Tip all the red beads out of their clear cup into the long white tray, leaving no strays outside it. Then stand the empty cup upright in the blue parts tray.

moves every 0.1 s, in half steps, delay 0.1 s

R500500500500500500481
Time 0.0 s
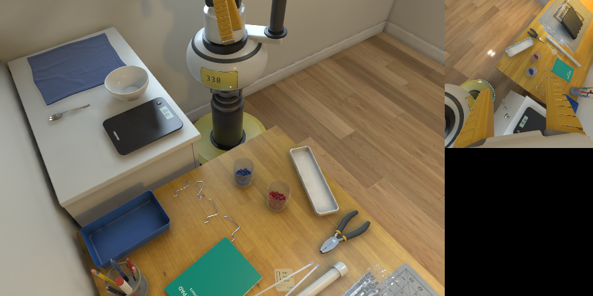C552 R503619438527590465482469407111e504548569

R501504494
R504514485
R506528468501500494500
R510544450503500488500
R513558435506502485500
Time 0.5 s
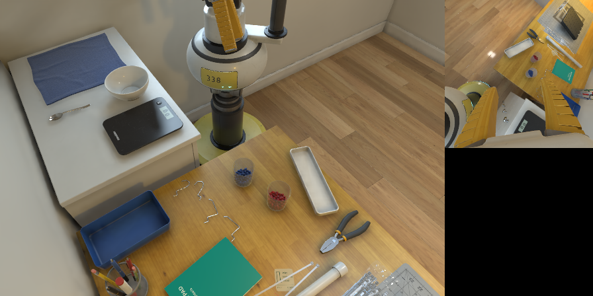C552 R504624433529589466481470406092e503545565

R517570422508502484500
R517576417505500484500
R517576417505500484500
R517572420505502486500
R517574417505502486500
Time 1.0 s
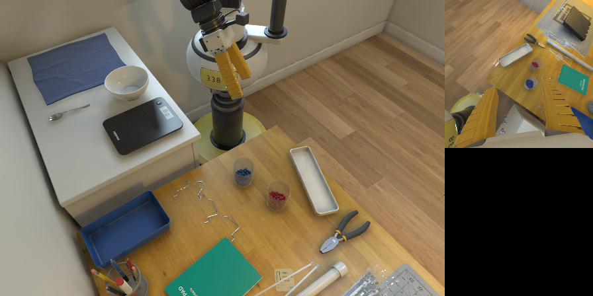C552 R509644412542586471476479405092e497537528

R519576418505500486500
R519578418505500486500
R519576418506500488500
R520574420506502488500
R521576422505502486500
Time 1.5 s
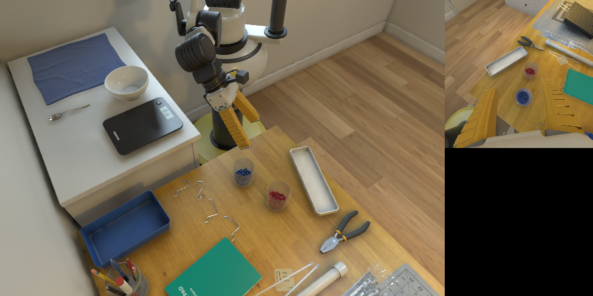C552 R514665389553581475474488404092e491545488

R522576423505502484500
R521572429507502482500
R521564442505500484500
R517546462504500485500
R514530479503502488500
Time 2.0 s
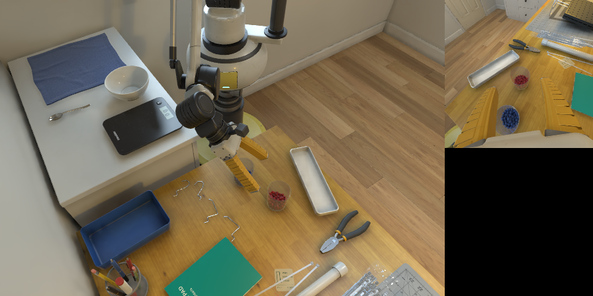C552 R521685370566572479472498404092e488567457

R508516491
R503504498
R500500500500500500500
hold
hold
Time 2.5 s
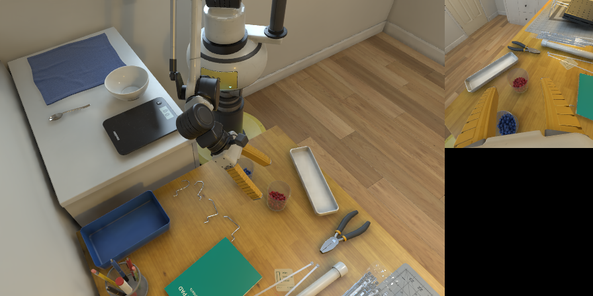C552 R522687369568571479471500404092e487570455

R504504499
R510512497
R524526495
R535540494
R538548491
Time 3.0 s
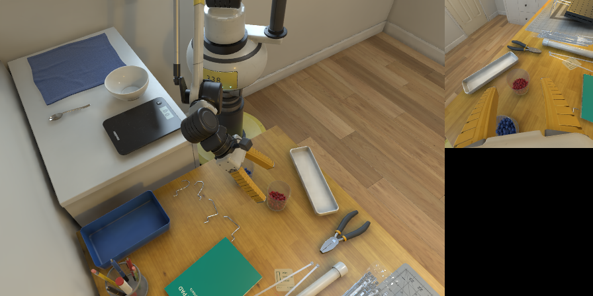C552 R526692368568571479471500404092e488572453

R537548490
R534542492
R528536494
R521526494
R512516496
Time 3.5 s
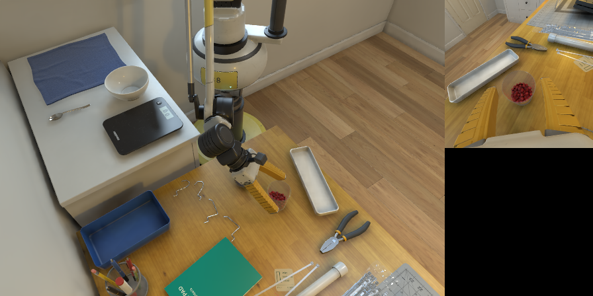C552 R535704366568571479471500404092e494582445

R506508498
hold
hold
R500500500500500500460
R500500500500500500460
R500500500500500500460
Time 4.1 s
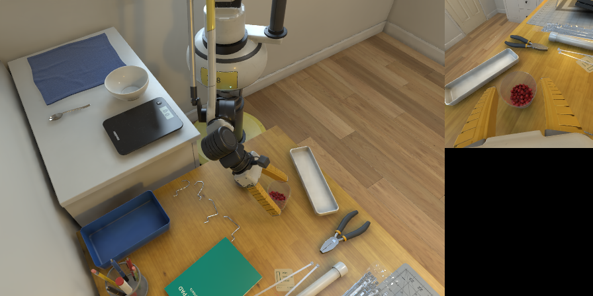C552 R536705365568571479471500404092e494583445

R498500501500500500460
R500500500500500500460
R500500500500500500490
R500500500500500500490
R500498500498498501490
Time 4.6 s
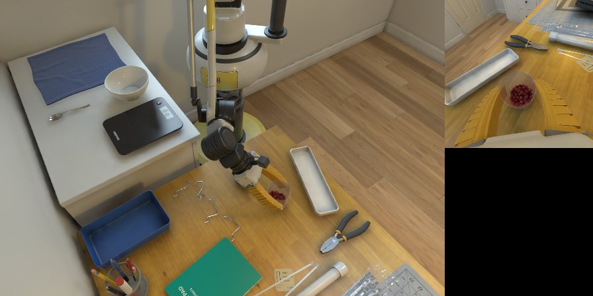C552 R536705365568571479471500404061e494583445

R500494500498494504500
R500486503500488510500
R501480504498482517500
R504476509496476521500
R508474514494472525500
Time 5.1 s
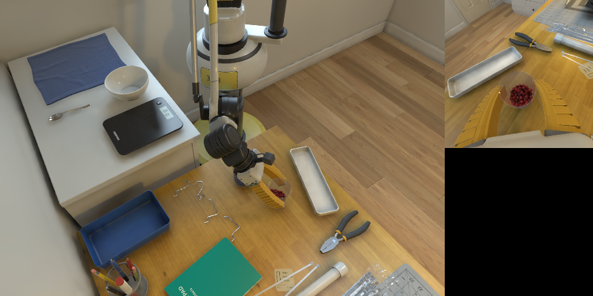C552 R536701366561578487485495401061e496578448

R510474520493470528500
R514476525493468530500
R516482531493468530500
R518486534494468529500
R519486536494466529500
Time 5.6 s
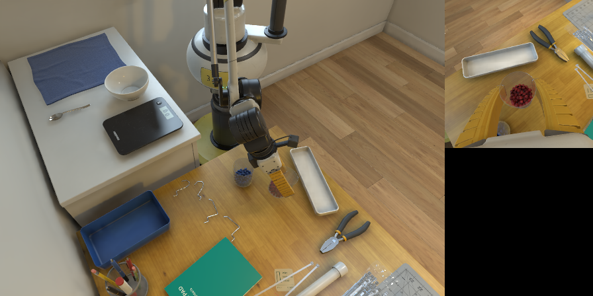C552 R540696373543590496514489402061e503570454

R520490537494466529500
R520492537494468529500
R522494539493468530500
R522496539494468532500
R522498539494468529500
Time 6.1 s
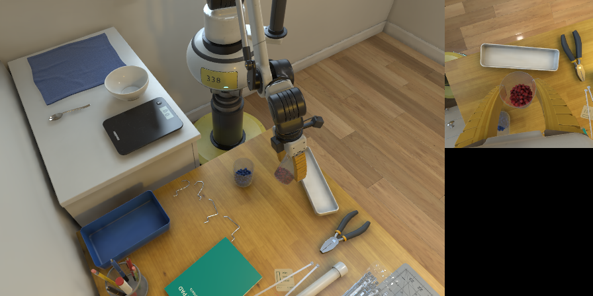C552 R546693385513599499550492414061e514563463

R519502536494466529500
R519504536494466532500
R518506534494468532500
R516508531494468529500
R514510525494466529500
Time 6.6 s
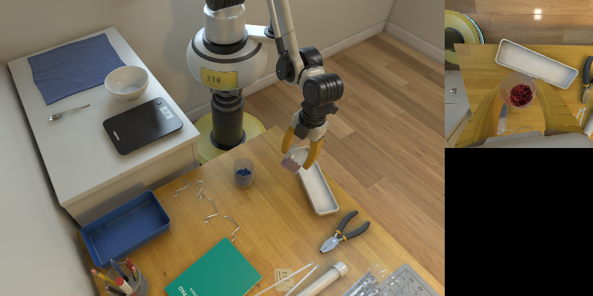C552 R550695394486599493575505434061e525562468

R510512517494468529500
R507514512495472526500
R504514509495476524500
R504510505496480518500
R501508502498488511500
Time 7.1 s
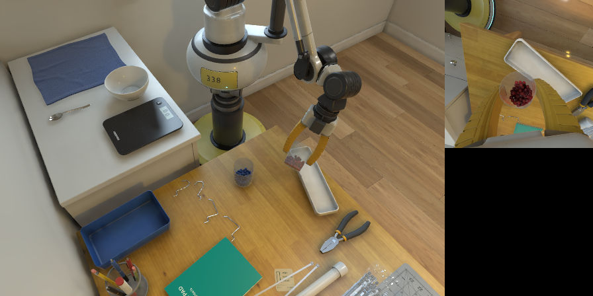C552 R552698397467593481586521454061e534565469

R500504500499494506500
hold
R500500500
hold
hold
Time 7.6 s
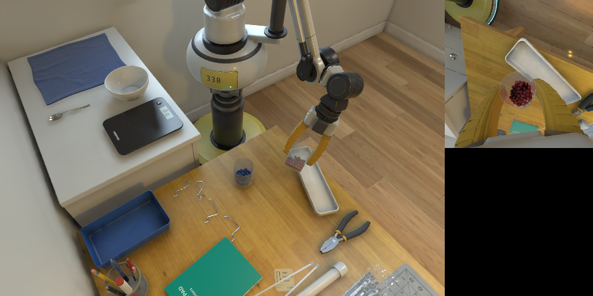C552 R552699397466592480587523456061e535566469

hold
hold
R500502500495500504500
R501506502489500508500
R502512503481500514500
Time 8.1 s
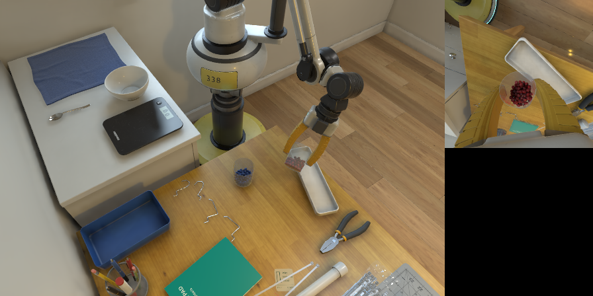C552 R552699397463590477586524455061e536567469

R502516503473500518500
R504514505468500521500
R505510506468500521500
R505506506472500519500
R504504505473502518500
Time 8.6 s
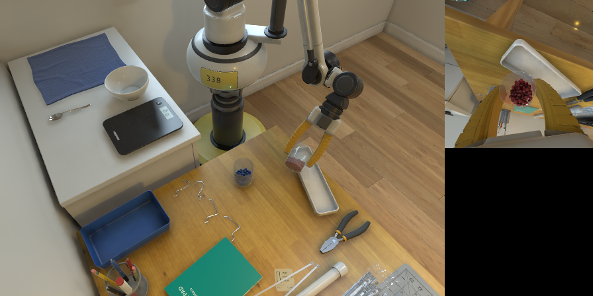C552 R553702398450575456583525450061e545573470

R505500504478502517500
R506500501481500514500
R503500500484500512500
R503498498486500511500
R504500495487500510500
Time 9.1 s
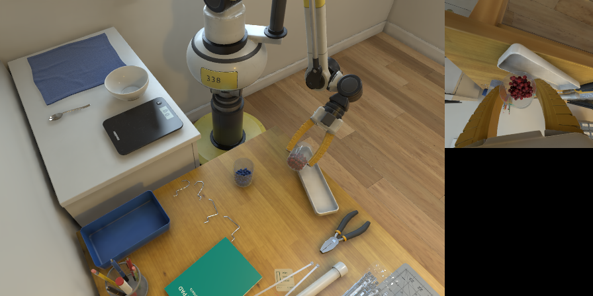C552 R554703399441557443579526444061e556583470

R506500491490500507500
R506500485491500504500
R507500482491500504500
R506500481494500505500
R504498479494500505500
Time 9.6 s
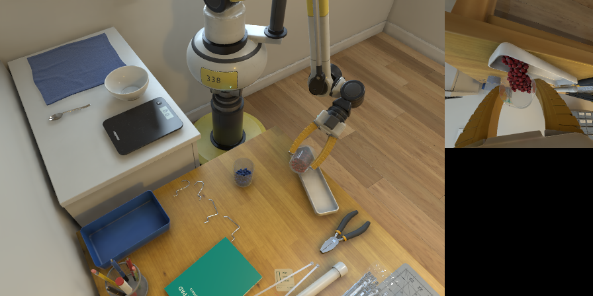C552 R556703395438549438577525442061e558589469

R504500475494500505500
R507500472495500504500
R510500470495500504500
R508500471494498502500
R507500472494498502500
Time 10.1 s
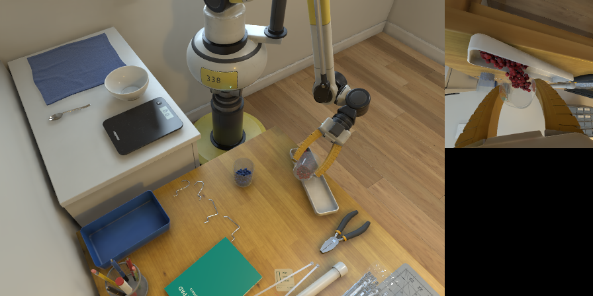C552 R557703388436544437576525440061e559593467

R504500472495500504500
R504500472495500504500
R506500471495500504500
R506500471495498504500
R506500468494498502500
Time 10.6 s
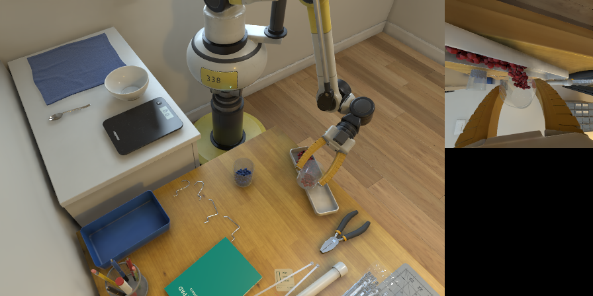C552 R559703379435538435576525439061e559599464

R508498467494500502500
R506498468495500504500
R506500468495498504500
R505498466495498504500
R506496468495500504500
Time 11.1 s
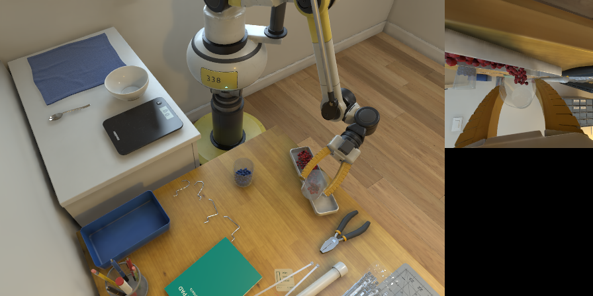C552 R561702370434534433575524438061e558604461

R507496470494500502500
R507492472494498502500
R505488476495498504500
R505486476495500504500
R506486478495500504500
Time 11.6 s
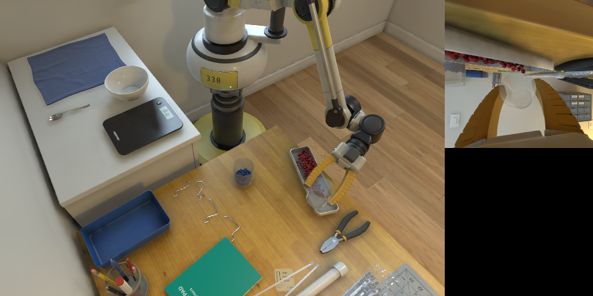C552 R562700363433529431574523437061e558608459

R505488484
R503490488497498502500
hold
hold
hold
